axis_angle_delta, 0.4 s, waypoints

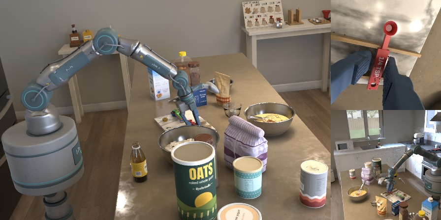R 756 36 38, 26 8 -96, 91 31 27, 26. Base. Camera 620 -1702 853, -1 92 -39, 99 -3 -10

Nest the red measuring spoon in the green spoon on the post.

position: -0.1 -0.1 -0.4; rotation: 0.65 -0.67 -0.35 0.1; gripper: 1.4
base: 0.0 0.0 0.0
